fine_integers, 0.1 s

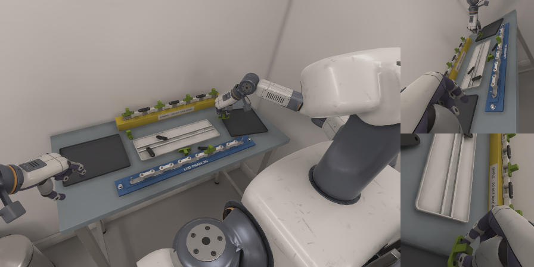R 655 -248 64, 22 -29 -93, 48 86 -15, 1, tips 15 35 124, 16 57 125, 7 45 63, -10 42 56, -22 42 51. L 420 410 201, 13 -22 -97, -49 83 -26, 34, tips 15 -13 124, 15 -80 125, 7 -43 74, -10 -40 66, -22 -39 60. Base. Camera -21 321 712, 62 -41 -67, -49 -87 8
65477,-24759,6414,6831,27545,-3331,126,1492,3478,12411,1611,5728,12539,670,4480,6307,-1029,4197,5632,-2190,4169,5126,41994,40997,20116,-7949,29449,-3862,3401,1507,-1293,12445,1459,-8045,12533,652,-4342,7411,-1024,-4017,6633,-2177,-3864,5974,0,0,0

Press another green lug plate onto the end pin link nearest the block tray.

59747,-24221,7174,4312,28420,-1860,0,1819,6187,11209,2123,3056,11213,668,4477,6290,-1016,4350,5556,-2136,4108,5128,41968,41027,20121,-7947,29451,-3843,3446,1437,-1231,12448,1462,-8060,12534,653,-4343,7422,-1028,-4024,6630,-2155,-3860,5986,-2,15,-1
